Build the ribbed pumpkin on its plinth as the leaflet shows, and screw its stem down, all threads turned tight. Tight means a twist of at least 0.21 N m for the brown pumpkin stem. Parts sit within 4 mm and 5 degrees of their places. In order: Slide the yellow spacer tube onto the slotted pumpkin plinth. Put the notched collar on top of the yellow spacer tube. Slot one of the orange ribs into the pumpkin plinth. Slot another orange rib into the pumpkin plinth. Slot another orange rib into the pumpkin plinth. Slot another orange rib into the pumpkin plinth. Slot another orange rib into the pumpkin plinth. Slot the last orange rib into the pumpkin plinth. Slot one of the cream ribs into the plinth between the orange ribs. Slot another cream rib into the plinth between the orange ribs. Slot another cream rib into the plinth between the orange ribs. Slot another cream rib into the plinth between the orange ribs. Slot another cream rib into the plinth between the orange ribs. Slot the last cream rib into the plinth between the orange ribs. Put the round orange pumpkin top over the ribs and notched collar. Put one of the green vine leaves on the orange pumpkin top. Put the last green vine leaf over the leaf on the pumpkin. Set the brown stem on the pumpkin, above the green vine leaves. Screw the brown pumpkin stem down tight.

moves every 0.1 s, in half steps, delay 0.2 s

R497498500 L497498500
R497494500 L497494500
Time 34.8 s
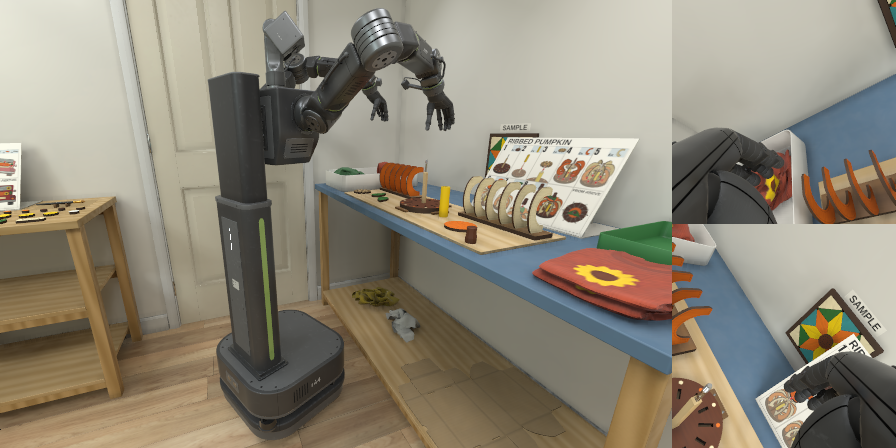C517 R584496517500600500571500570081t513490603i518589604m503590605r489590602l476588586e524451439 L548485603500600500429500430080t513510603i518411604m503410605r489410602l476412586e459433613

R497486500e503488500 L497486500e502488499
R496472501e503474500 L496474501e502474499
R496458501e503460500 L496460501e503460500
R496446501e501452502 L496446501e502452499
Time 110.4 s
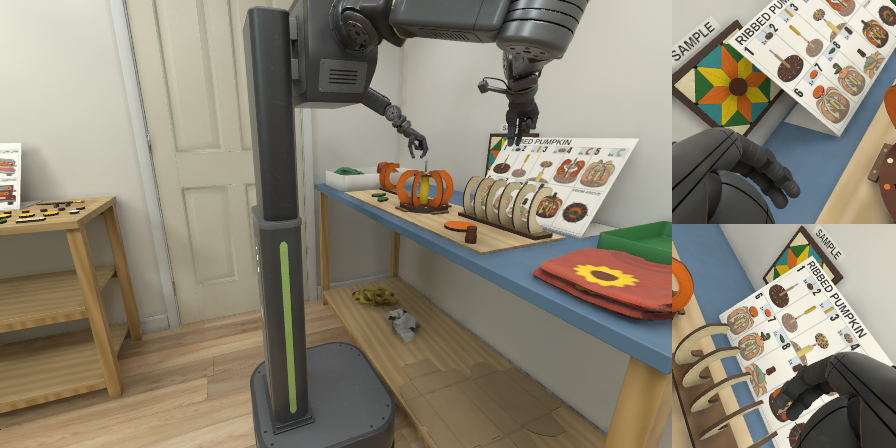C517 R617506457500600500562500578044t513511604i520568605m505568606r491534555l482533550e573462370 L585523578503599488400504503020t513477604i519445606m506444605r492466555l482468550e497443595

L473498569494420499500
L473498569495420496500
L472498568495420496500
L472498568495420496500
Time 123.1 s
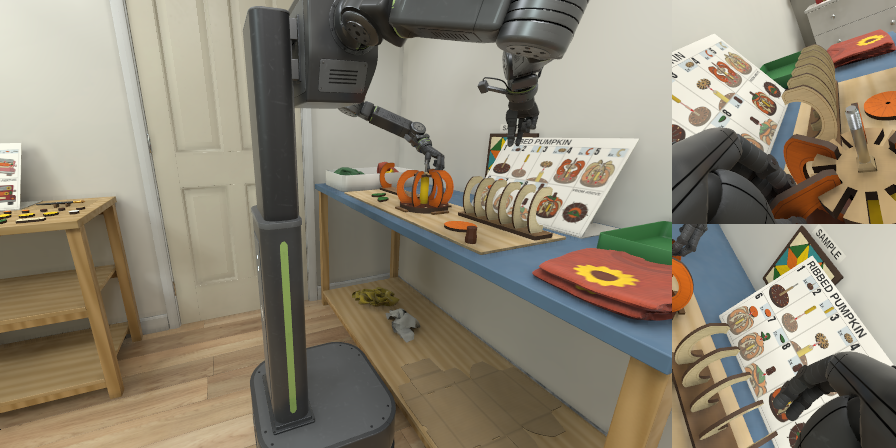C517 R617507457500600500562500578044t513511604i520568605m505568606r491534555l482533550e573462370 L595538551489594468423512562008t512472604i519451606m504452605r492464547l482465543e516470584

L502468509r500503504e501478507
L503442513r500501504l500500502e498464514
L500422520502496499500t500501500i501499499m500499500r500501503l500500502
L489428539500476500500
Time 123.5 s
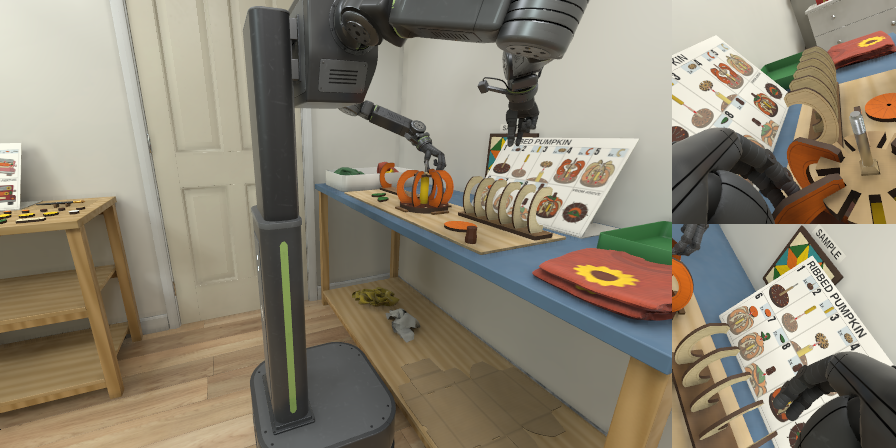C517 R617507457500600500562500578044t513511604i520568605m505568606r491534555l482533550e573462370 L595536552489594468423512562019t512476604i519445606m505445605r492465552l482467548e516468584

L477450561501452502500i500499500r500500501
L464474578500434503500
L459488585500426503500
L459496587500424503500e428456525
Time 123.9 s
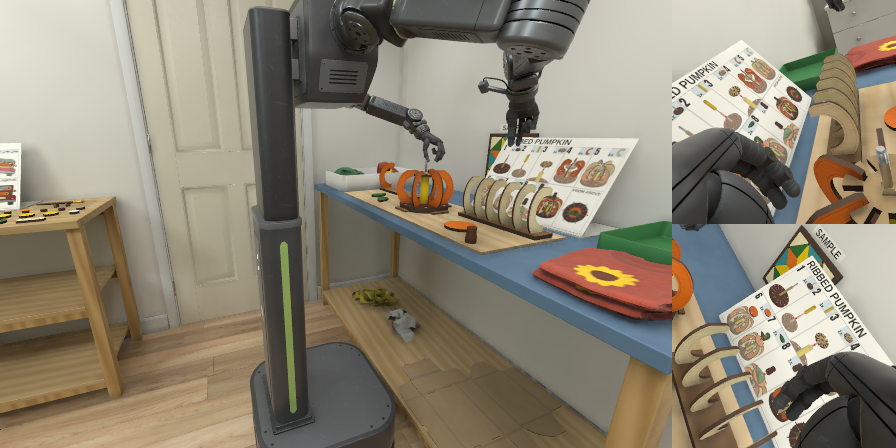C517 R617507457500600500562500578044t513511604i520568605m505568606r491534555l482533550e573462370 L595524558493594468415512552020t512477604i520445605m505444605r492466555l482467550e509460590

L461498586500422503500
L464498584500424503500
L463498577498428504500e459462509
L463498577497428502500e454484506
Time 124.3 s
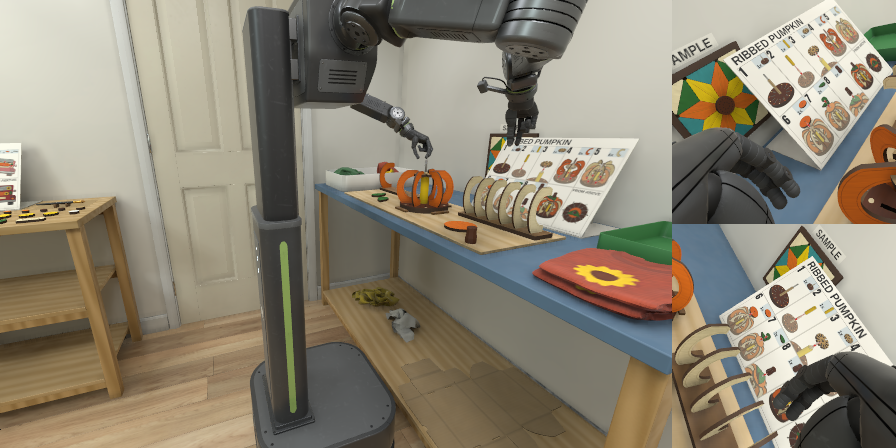C517 R617506457500600500562500578044t513511604i520568605m505568606r491534555l482533550e573462370 L588523574507594468401510508020t512477604i519444605m505444605r492466555l482467550e496453595

L463498579497426502500
L464498584498422501500
L463498587500420503500
L465496588498420501500
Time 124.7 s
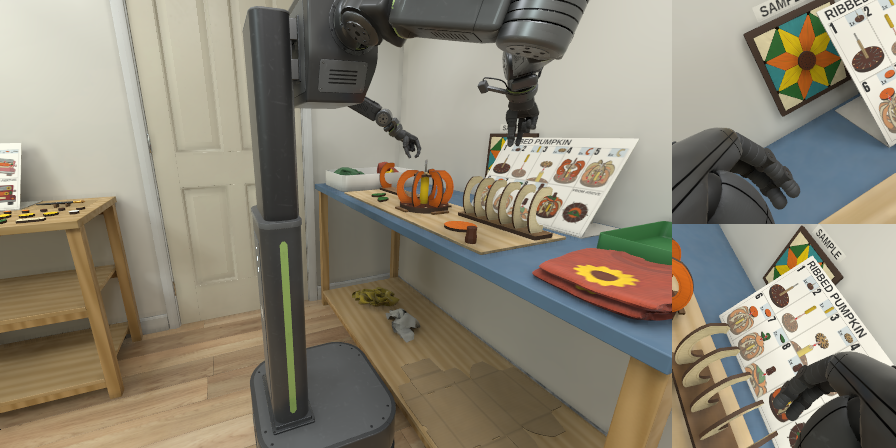C517 R617507457500600500562500578044t513511604i520568605m505568606r491534555l482533550e573462370 L583523588518594472407507464020t512477604i519444605m505444605r492466555l482467550e487448597

L465496588498420501500
L463498587498420501500
L463500587498420501500
L462500585498420501500
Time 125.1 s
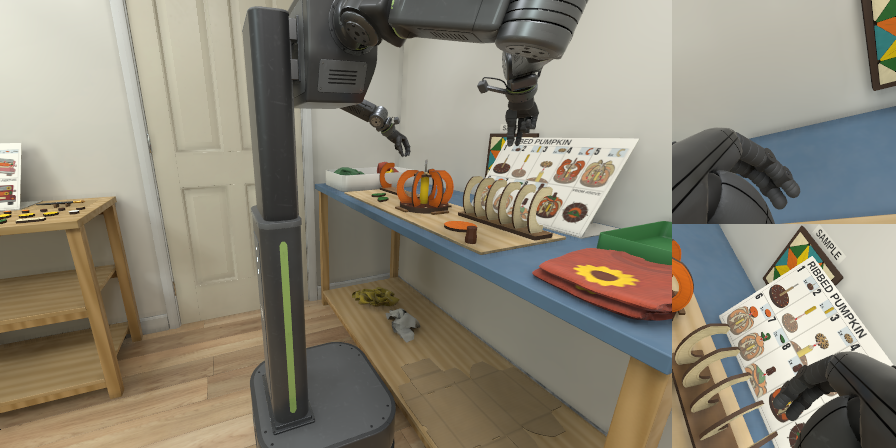C517 R617506457500600500562500578044t513511604i520568605m505568606r491534555l482533550e573462370 L577523604528594481434505425020t512477604i519444605m505444605r492466555l482467550e480451596

L464500584498420501500e526504500
L464500584497420502500e533502500
L465498585497420502500
L466506580497422500500
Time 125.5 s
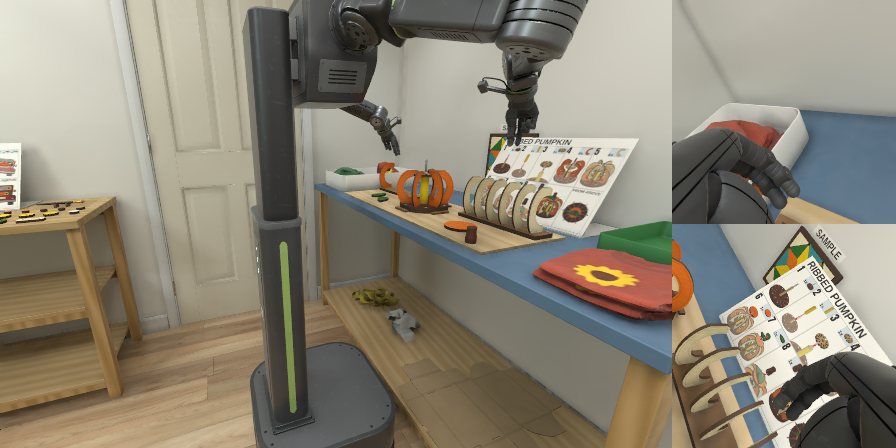C517 R617506457500600500562500578044t513511604i520568605m505568606r491534555l482533550e573462370 L571523620534594495477503403020t512477604i519444605m505444605r492466555l482467550e481452596

L468516573497428500500
L476528551498448501500
L485536527500470503500
L493528508
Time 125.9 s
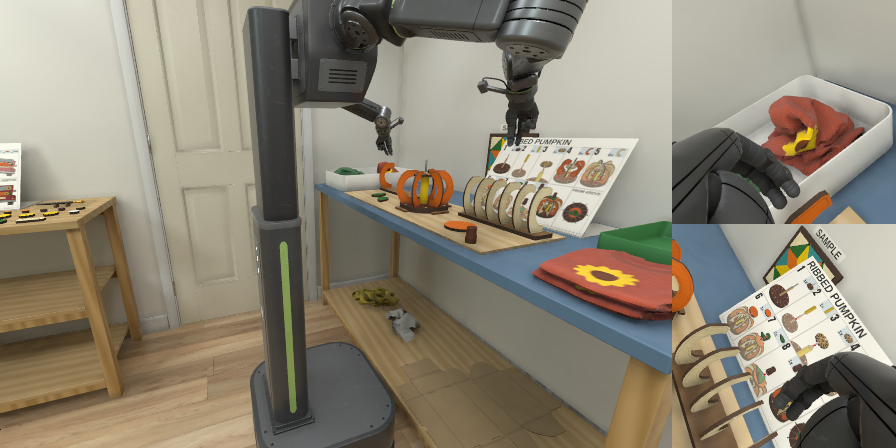C517 R617506457500600500562500578044t513511604i520568605m505568606r491534555l482533550e573461370 L565524635534594508523500403020t512477604i519444605m505444605r492466555l482467550e487453596

L496514501
hold
hold
hold
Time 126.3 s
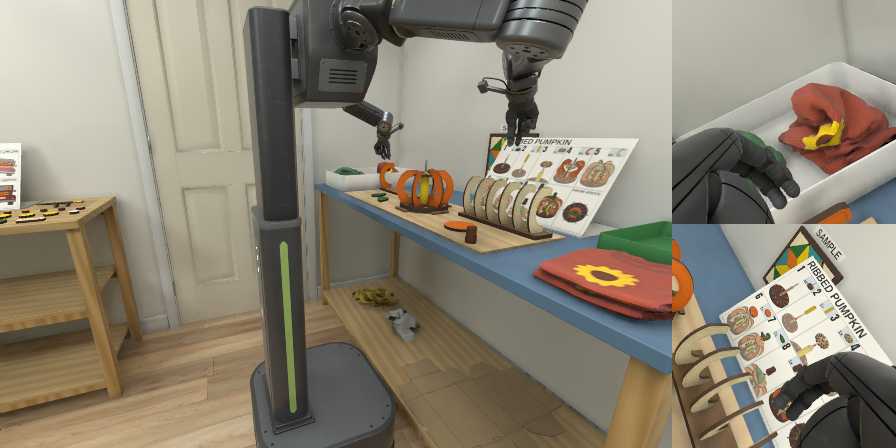C517 R617506457500600500562500578044t513511604i520568605m505568606r491534555l482533550e573461370 L564529639532594512535500407020t512477604i519444605m505444605r492466555l482467550e491456595

L499510498
L499522498
L499536498
L498544497t500498500i500503500m500503500
L498544497t500496500i500505500m500505500
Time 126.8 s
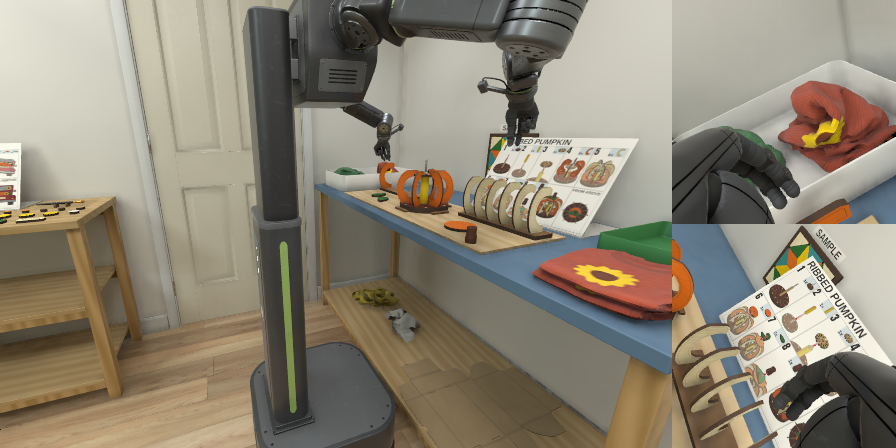C517 R617506457500600500562500578044t513511604i520568605m505568606r491534555l482533550e573461370 L564531639531594512535500407020t512477604i519444605m505444605r492466555l482467550e492457595

L496536498i500505500
L497520500t500496501i500506500m500505500
Lt500497500i500506500m500505500
Lt500496500i500506500m500505500
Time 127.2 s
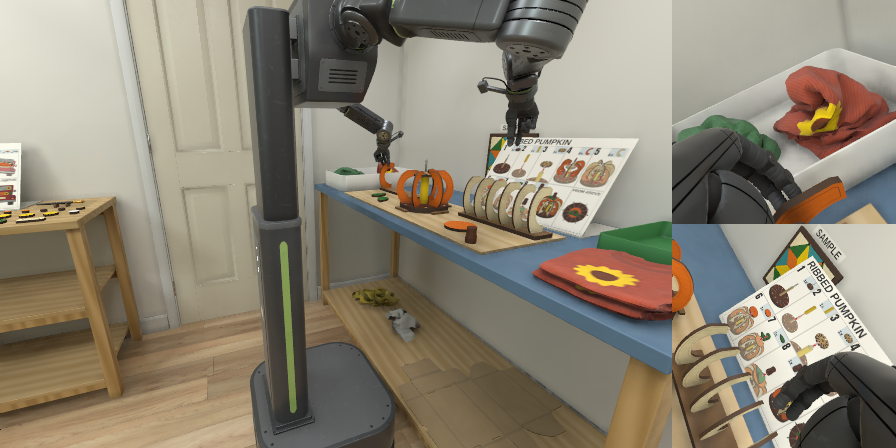C517 R617506457500600500562500578044t513511604i520568605m505568606r491534555l482533550e573461370 L564538639531594512536500407013t512474604i520448606m505448605r492466555l482467550e494460594

Lt500495500i500506500m500505500
Li500505500m500505500
Lt501494498i499505498m500503498
Lt502480491i497511495m499509495r500500498l500500499
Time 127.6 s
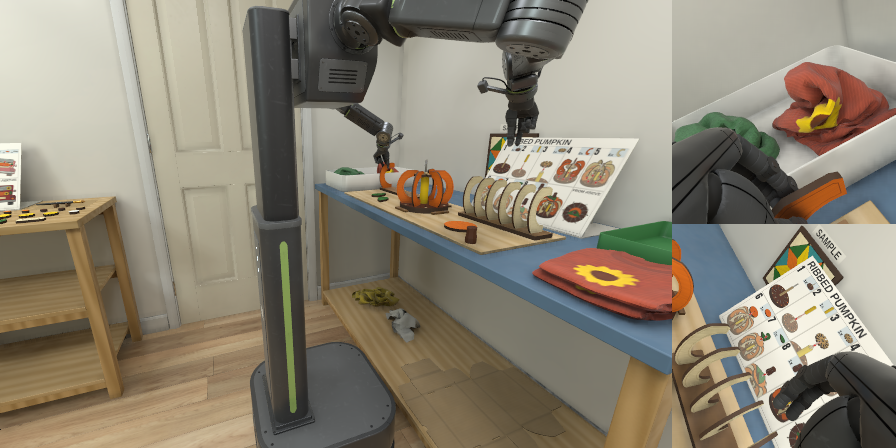C517 R617506457500600500562500578044t513511604i520568605m505568606r491534555l482533550e573461370 L564540639531594512536500407004t513471605i520454606m505454605r492466555l482467550e495461594

L499498498t505467481i496516491m499514490l500500498
L499488498t506464478i495518490m499516490r500500497l501500498
L499474498i495520489m499517489l501500498e495484504
L499454498r500500498l501500498e491474507
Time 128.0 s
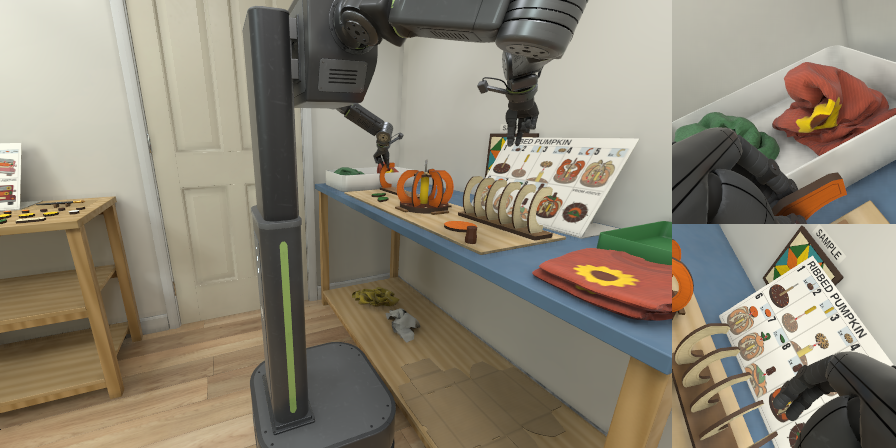C517 R617507457500600500562500578044t513511604i520568605m505568606r491534555l482533550e573461370 L564540639531594512536500407000t512469604i519456606m504456605r492466554l482467549e495461594

L498438494499502498500r500500498
L500422477500512497500t505466479m498517490r500500498l500500498
L506420452502526499500
L512442417502546499500r500500498l500500498
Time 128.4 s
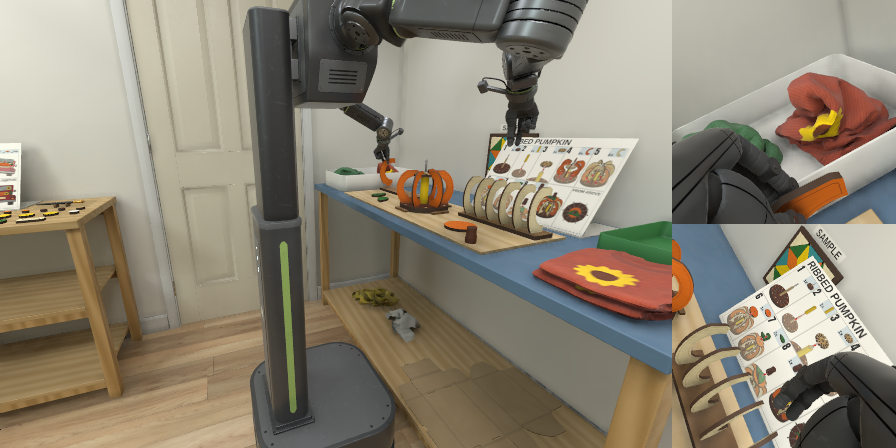C517 R617507457500600500562500578044t513511604i520568605m505568606r491534555l482533550e573462370 L564533639532594512535500406000t513468604i521456605m506456605r492466551l483467547e493457595

L517470388503564498500
L519490368502576496500
L522498362502580496500m498518489r500499498l500499499
L523500360499582496500
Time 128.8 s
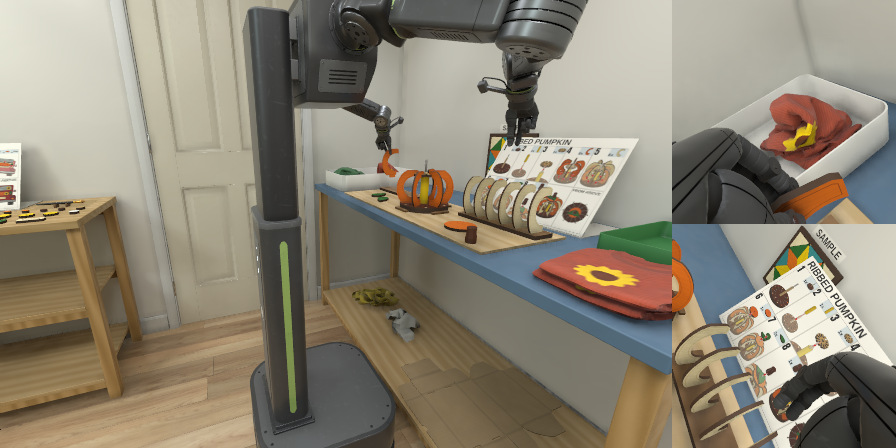C517 R617506457500600500562500578044t513511604i520568605m505568606r491534555l482533550e573462370 L566522627535594506512501401000t513468604i521456605m506455605r492466549l482467545e483452596

L523500360499582496500
L523500360499582496500e493492501
L523498360499580496500r499499499l500499499
L523498360496580495500
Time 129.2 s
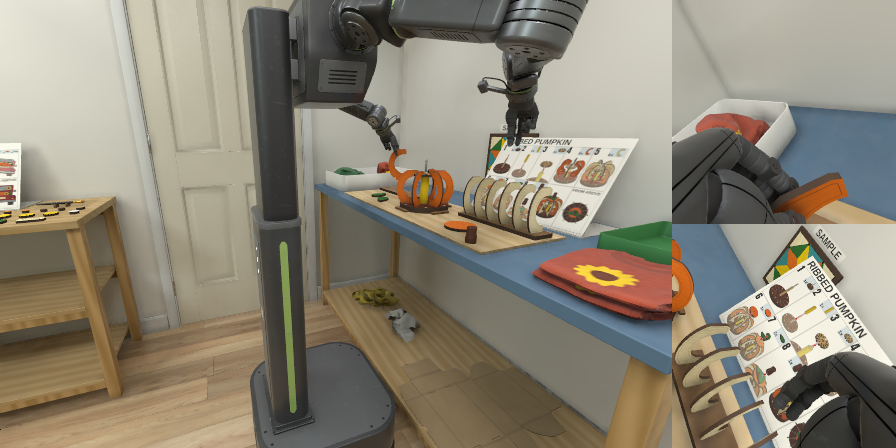C517 R617506457500600500562500578044t513511604i520568605m505568606r491534555l482533550e573462370 L570522602535593489464503407000t512468604i521456605m505455605r492466548l482466544e477452596

L523502360496580495500
L524510368496578495500
L520518383496570495500
L513528419498548497500
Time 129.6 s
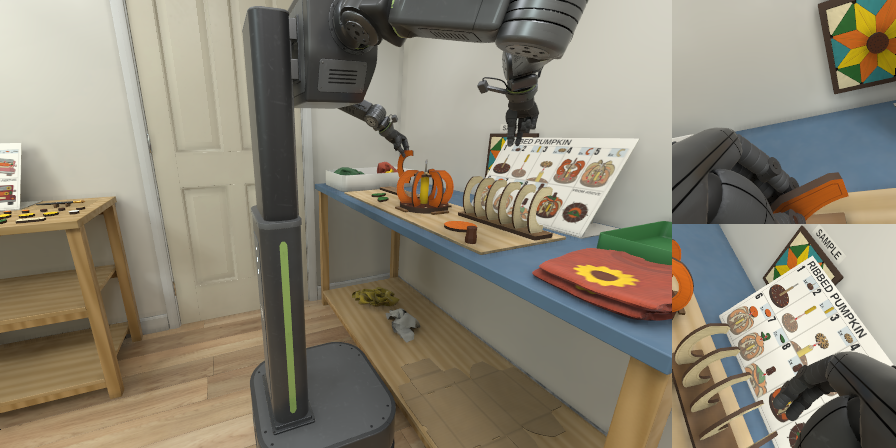C517 R617506457500600500562500578044t513511604i520568605m505568606r491534555l482533550e573462370 L574522577528592473425504434000t512468604i521456605m505455605r491465547l482465543e479451596

L506534455499526498500
L499528483
L498514494
hold
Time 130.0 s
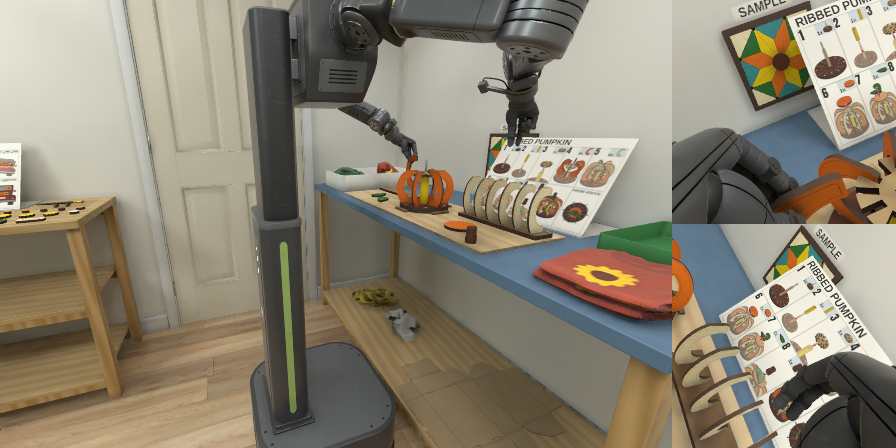C517 R617507457500600500562500578044t513511604i520568605m505568606r491534555l482533550e573462370 L576526561520591465408505461000t512468604i521456605m505455605r491465547l482465543e485454596

hold
hold
L503510488503494500500
L510520477506488501500t507466480m498518488r500499500
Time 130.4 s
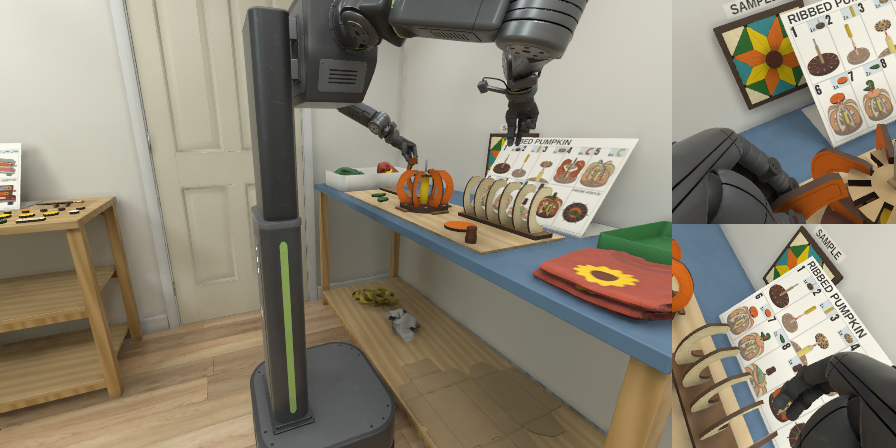C517 R617506457500600500562500578044t513511604i520568605m505568606r491534555l482533550e573462370 L576528561519591464407505463000t512468604i521456605m505455605r491465547l482465543e485455596

L511526471506486501500
L510526477
L505518484503494500500
hold
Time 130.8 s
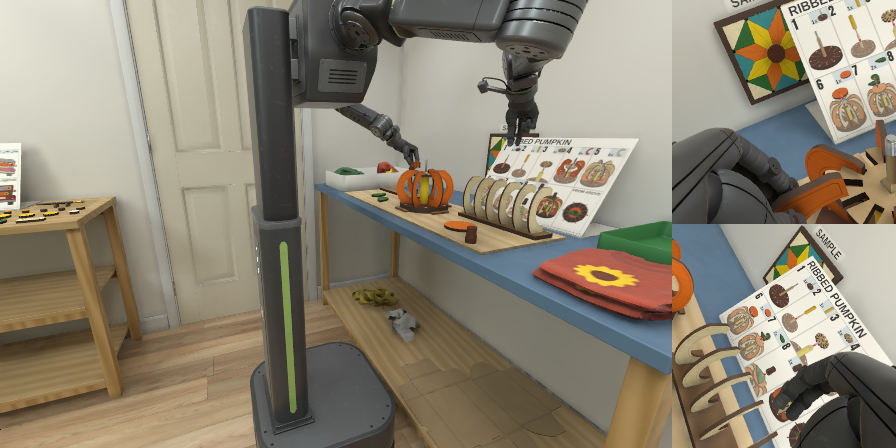C517 R617507457500600500562500578044t513511604i520568605m505568606r491534555l482533550e573462370 L578532557521592468410505457000t513468604i521456605m506455605r491464547l482465543e488459595

hold
hold
L498500501499502498500
L497504502e506496501
L497510502
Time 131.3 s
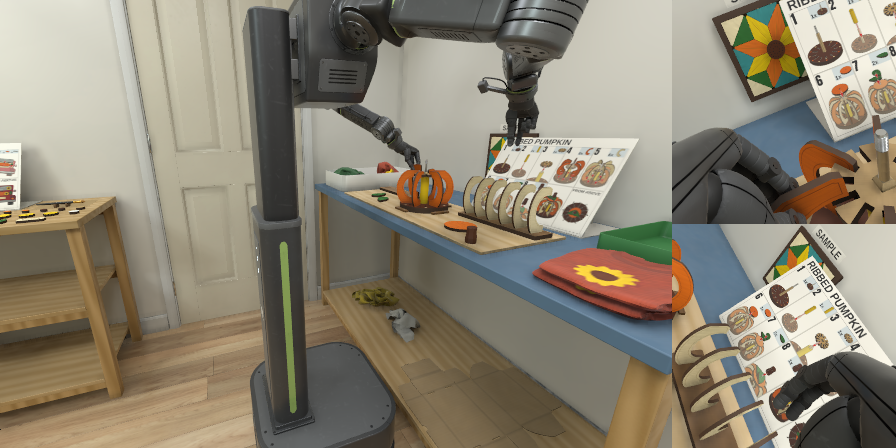C517 R617506457500600500562500578044t513511604i520568605m505568606r491534555l482533550e573462370 L578534556521593469411505455000t513468604i521456605m506455605r491464547l482465543e490461594

L497516500
L497512500
hold
hold
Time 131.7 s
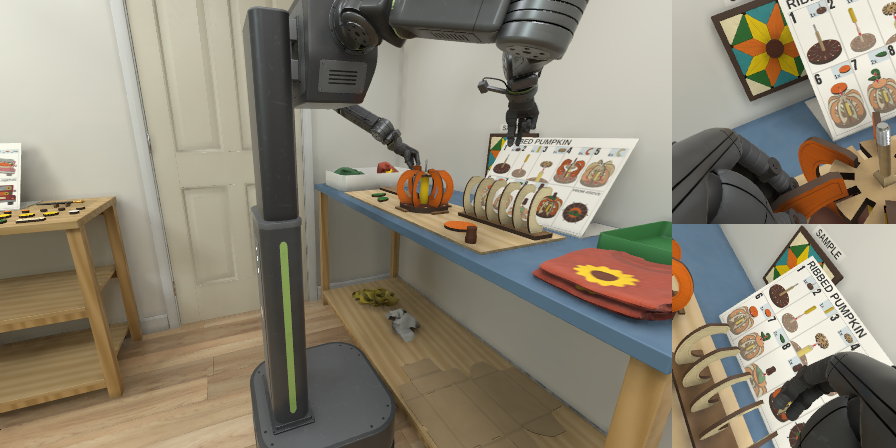C517 R617507457500600500562500578044t513511604i520568605m505568606r491534555l482533550e573462370 L578536556521592468410506456000t513468604i521456605m506455605r491464547l482465543e491461594

L499500498
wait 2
L499500496504500502500
L500502490508500504500
L503502488511500504500
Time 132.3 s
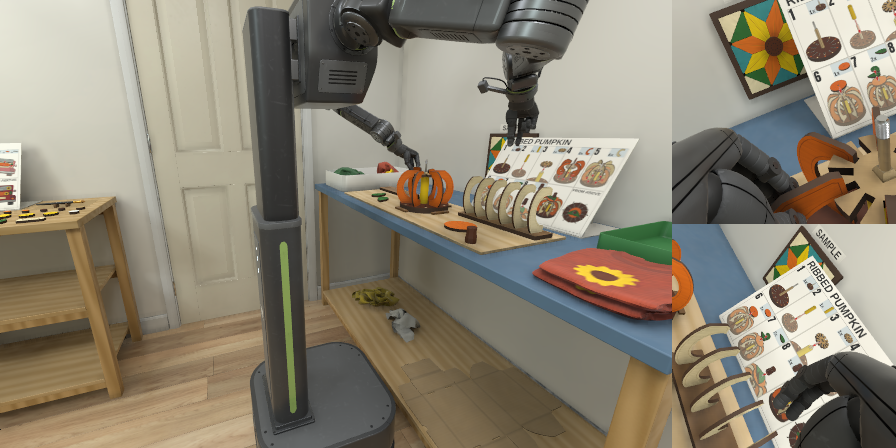C517 R617506457500600500562500578044t513511604i520568605m505568606r491534555l482533550e573462370 L578537556521592468410506456000t513468604i521456605m506455605r491464547l482465543e491461594

L503502488511500504500t504474487i495516492m498514491
L501504492t501490497i498506498m499505498
L499504496t500501500i500499500m500499500
Lt500501500i501499500
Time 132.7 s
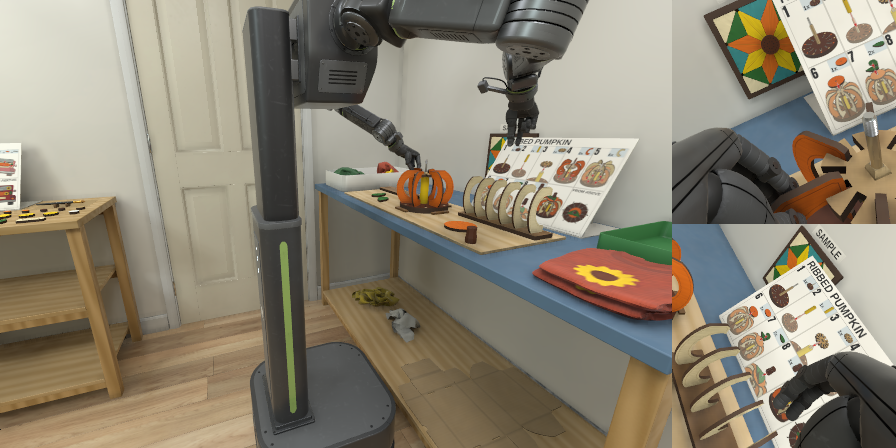C517 R617507457500600500562500578044t513511604i520568605m505568606r491534555l482533550e573462370 L579537555519594473410506457000t513468604i521456605m506455605r491464547l482465543e494462594

Lt500501500i500498500m500498500
Lt500501500i500498500m500498500
Lt500505500i500492500m500494500r500501501l500501501
Lt500508500i500491500m500492500
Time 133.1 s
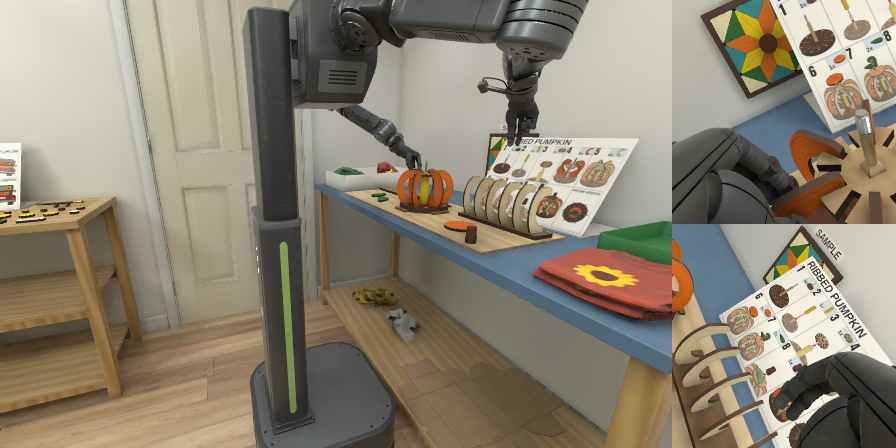C517 R617506457500600500562500578044t513511604i520568605m505568606r491534555l482533550e573462370 L579538554519595474410506457004t513471604i521454606m506453605r491464547l482465543e494463593

L497498500t500505500i499493500m500494500r500502505l500502504
L495484504t500502500r500501504l500501503
L493466508t500499500
L490436510r500499503l501500504
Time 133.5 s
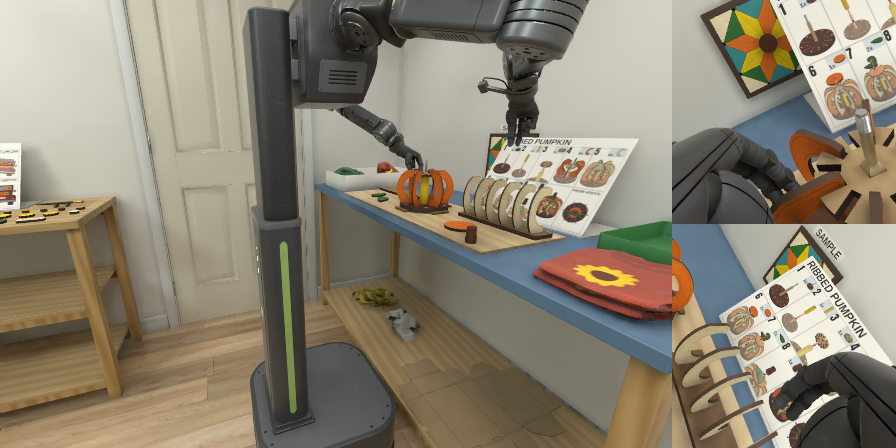C517 R617507457500600500562500578044t513511604i520568605m505568606r491534555l482533550e573462370 L579538554519595474410506457018t513477604i521446606m506446605r492465548l482466544e494463593

L489410511r500499503
L492384509502504499500
L495374504503510500500r500500502
L500390500506532505500e481444508
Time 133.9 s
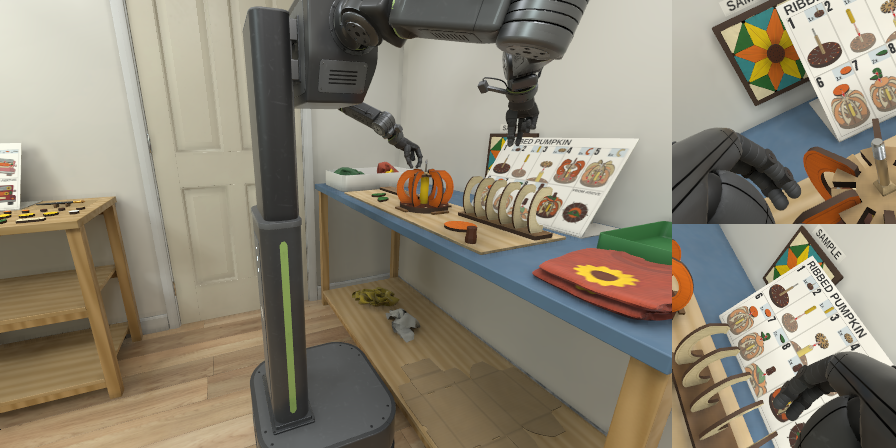C517 R617507457500600500562500578044t513511604i520568605m505568606r491534555l482533550e573462370 L578528556519595475410506456018t513476604i520445606m506446605r492465553l482467549e490458595

L504418499512554509500r500501501e492448506
L508452501516570508500e505460504
L508476501516578505500e518470501
L508490501517580502500
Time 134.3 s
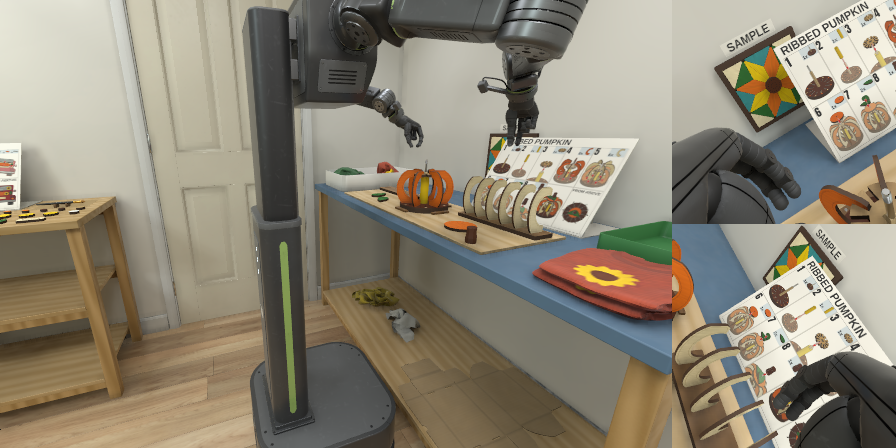C517 R617506457500600500562500578044t513511604i520568605m505568606r491534555l482533550e573462370 L577509557513596476404506472018t513476604i520445606m506446605r492465555l482467550e486448597

L508494501518580501500
L506496501519580498500
L504496499518580497500
L503498498518578494500
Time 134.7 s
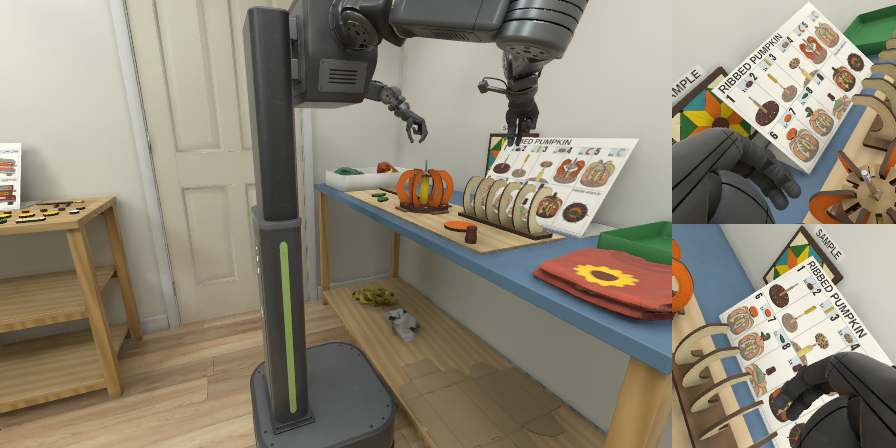C517 R617507457500600500562500578044t513511604i520568605m505568606r491534555l482533550e573462370 L579507557500599484402503520018t513476604i520445606m506446605r492466555l482467550e489444597

L503498498515572493500
L502498499512558493500
L500498500509542495500
hold
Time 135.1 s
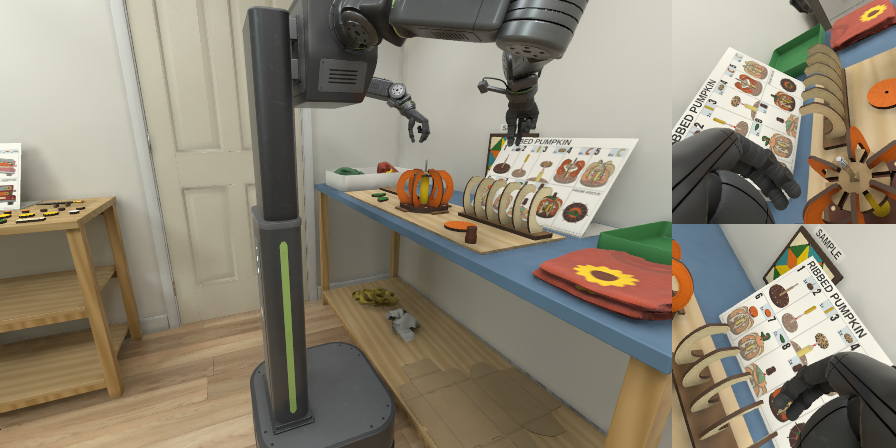C517 R617506457500600500562500578044t513511604i520568605m505568606r491534555l482533550e573462370 L580506558498600496422501563018t513476604i520445606m506446605r492466555l482467550e495444596

hold
hold
hold
hold
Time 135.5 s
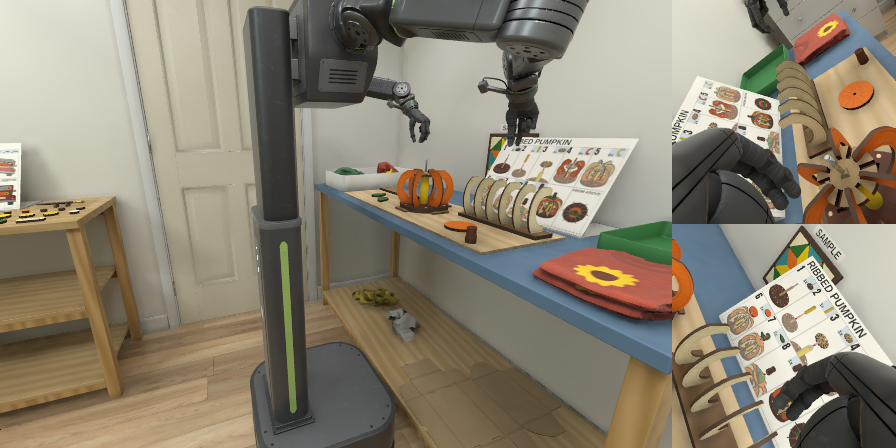C517 R617507457500600500562500578044t513511604i520568605m505568606r491534555l482533550e573461370 L580506558500600500435500576018t513476604i520445606m506446605r492466555l482467550e497445595

L499500498 B500506499
B499516497
B499528496
L493500511499502498500 B499538494
B499547493
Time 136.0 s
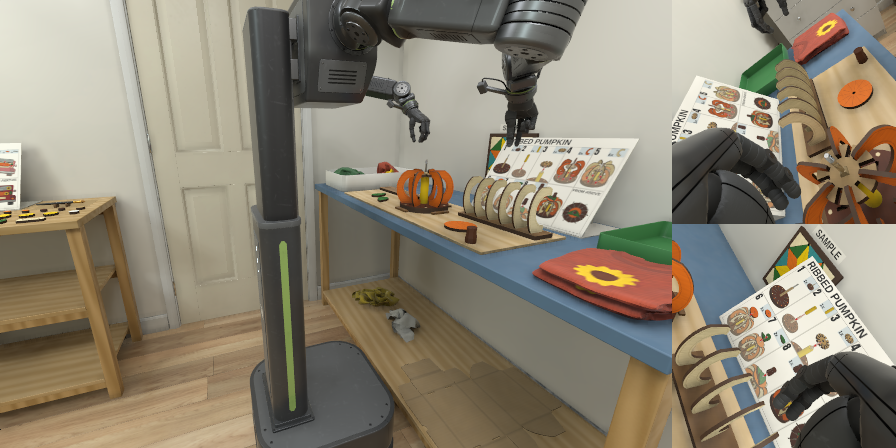C517 R616507458500600500562500578044t513511604i520568605m505568606r491534555l482533550e571461372 L580506559499600500435499576018t513476604i520445606m506446605r492466555l482467550e497445598

B498553492
B498558491
B498560490
B499559491
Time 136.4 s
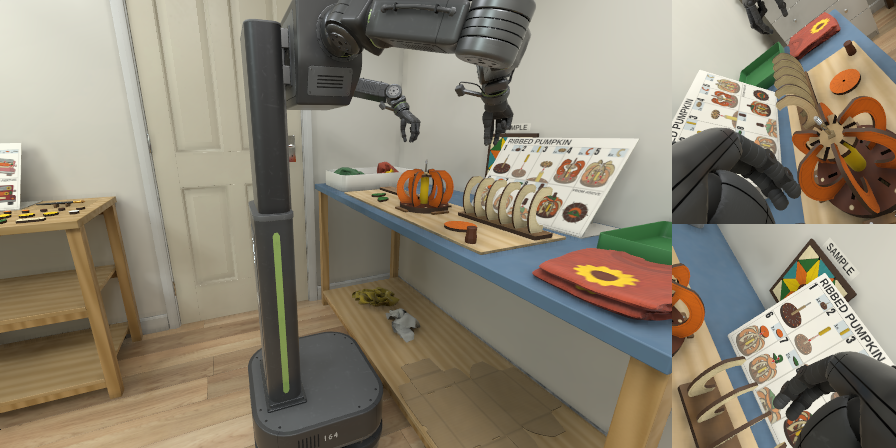C517 R608506476500600500564500577044t513511604i520568605m505568606r491534555l482533550e562462389 L574506577500600500437500578018t513476604i520445606m506446605r492466555l482467550e492445616

B499556491
L499500498 B499551492
B498544493
B499535495
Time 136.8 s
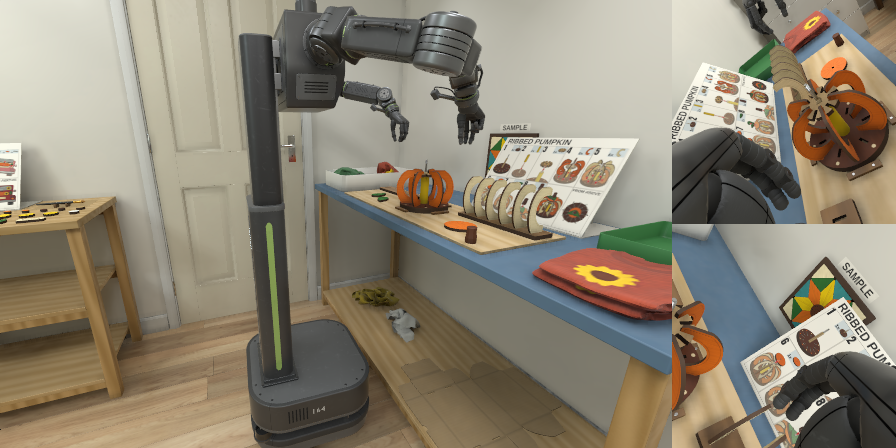C517 R599506496500600500566500575044t513511604i520568605m505568606r491534555l482533550e550462411 L568506599500600500440500580018t513476604i520445606m506446605r492466555l482467550e487445640

B499524496
B499513498
hold
hold
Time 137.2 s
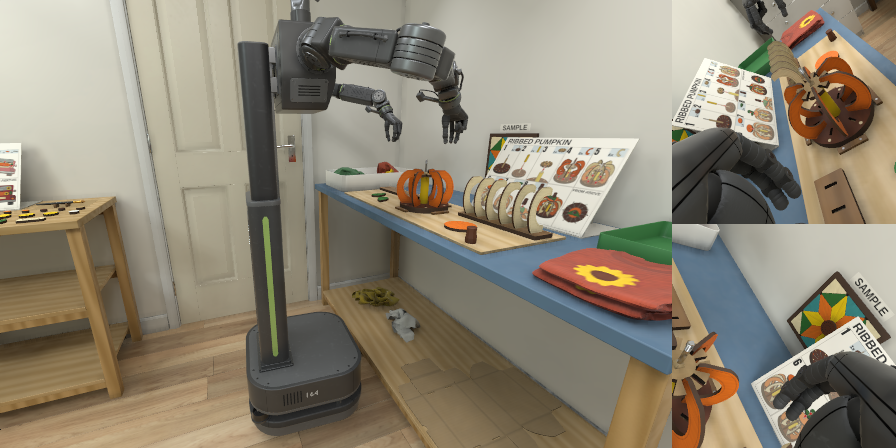C517 R593506509500600499567500574044t513511604i520568605m505568606r491534555l482533550e543461424 L564507612500600499441501581018t513476604i520445606m506446605r492466555l482467550e484445655

hold
hold
hold
R501504502500492500500t500503500i500497500m500497500
